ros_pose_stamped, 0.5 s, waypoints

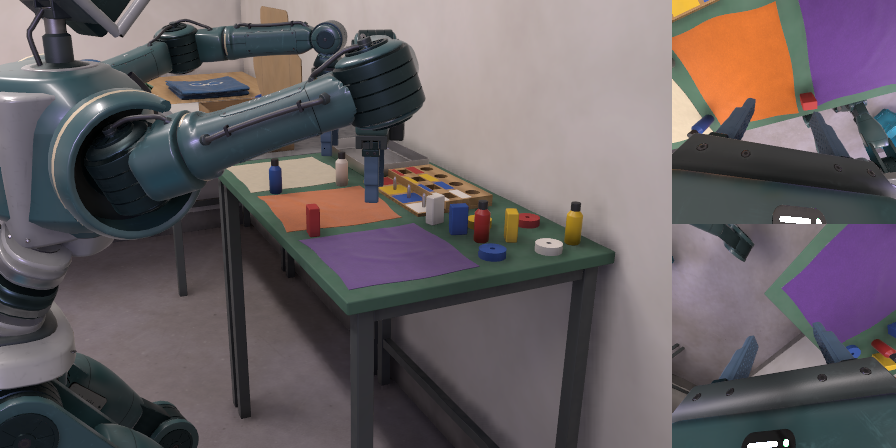R 441 -170 962, 0 -1 -100, 65 76 -1, 77. L 558 153 948, 0 0 -100, -65 -76 0, 77. Base. Camera -200 -1088 1305, 50 80 -34, 85 -53 -1
right_pose: {position: {x: 0.4414, y: -0.1702, z: 0.9625}, orientation: {x: -0.345, y: -0.938, z: 0.003, w: 0.001}}
right_gripper: {position: 0.0775}
left_pose: {position: {x: 0.5583, y: 0.1531, z: 0.9484}, orientation: {x: -0.939, y: 0.344, z: 0.002, w: 0.001}}
left_gripper: {position: 0.0770}
base: {forward: 0.0000, left: 0.0000, turn_left: 0.000}

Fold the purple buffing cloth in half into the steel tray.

right_pose: {position: {x: 0.4801, y: -0.1602, z: 0.9310}, orientation: {x: -0.518, y: -0.856, z: 0.000, w: 0.003}}
right_gripper: {position: 0.0625}
left_pose: {position: {x: 0.5648, y: 0.1118, z: 0.9223}, orientation: {x: -0.856, y: 0.516, z: 0.000, w: 0.001}}
left_gripper: {position: 0.0620}
